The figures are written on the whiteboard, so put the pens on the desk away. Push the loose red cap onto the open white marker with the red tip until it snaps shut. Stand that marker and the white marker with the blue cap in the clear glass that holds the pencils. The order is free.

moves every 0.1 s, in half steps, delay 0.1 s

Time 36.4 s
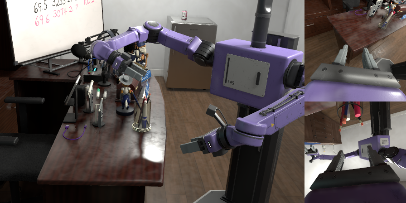C521 R501609613587543476524507597070e509575688 L538627493436553555565500576047e640580510

hold
R500500500
hold
hold
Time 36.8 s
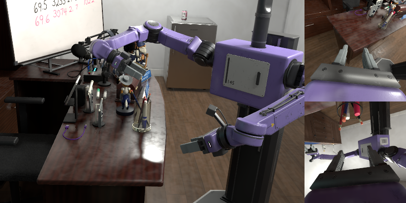C521 R501609614587542476523507597070e509575688 L538627493436553555565500576047e640580510

R500500500
hold
hold
hold
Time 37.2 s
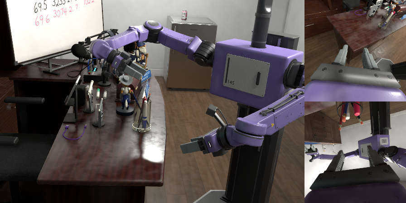C521 R500609613587542476523507597070e509575688 L538627493436553555565500576047e640580510

hold
hold
hold
hold
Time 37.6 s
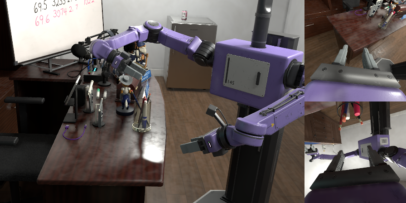C521 R500609613587542476523507597070e509575688 L538627493436553555565500576047e640580510

done
